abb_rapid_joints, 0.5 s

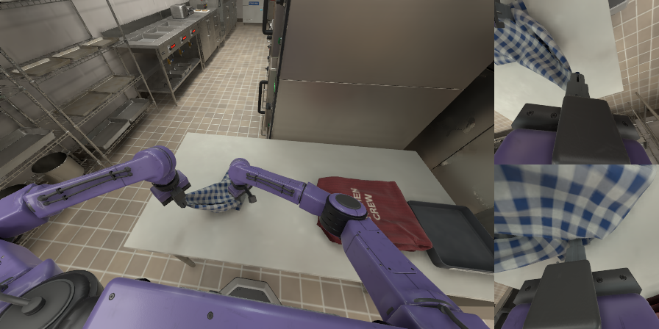R joints 66 -2 92 65 -82 -99 47, 484 89 16, 0 1 -100, 77 -63 -1, 0. L joints 69 81 109 137 -58 -110 -34, 358 271 172, 0 -1 -100, -83 56 0, 2. Torso joints 829. Base. Head 8 50. Camera 126 11 691, 64 9 -76, 14 -99 0
T_ROB_R: MoveAbsJ [66.1,-1.6,92.2,65.3,-82.4,-99.0,47.4], vmax, fine, tool0;
T_ROB_R: g_MoveTo 0.0;
T_ROB_L: MoveAbsJ [68.7,81.2,109.0,136.5,-57.9,-110.3,-33.9], vmax, fine, tool0;
T_ROB_L: g_MoveTo 1.8;
Set_torso [829.1];
Set_base [0.0,0.0,0.0];
Set_head [8.0,49.9];

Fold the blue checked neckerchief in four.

T_ROB_R: MoveAbsJ [67.7,-1.5,92.1,66.3,-80.6,-100.5,48.9], vmax, fine, tool0;
T_ROB_R: g_MoveTo 3.3;
T_ROB_L: MoveAbsJ [68.8,81.1,109.0,136.5,-57.8,-110.4,-33.8], vmax, fine, tool0;
T_ROB_L: g_MoveTo 0.0;
